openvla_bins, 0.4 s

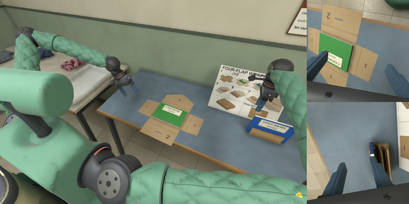R 538 22 788, -2 78 62, 48 -54 69, 45. L -140 -51 964, 44 78 44, -75 5 66, 110. Base. Camera 830, -4 -72 -70

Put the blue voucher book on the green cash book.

197 136 111 146 134 120 104 128 128 128 128 128 128 255 128 128 128
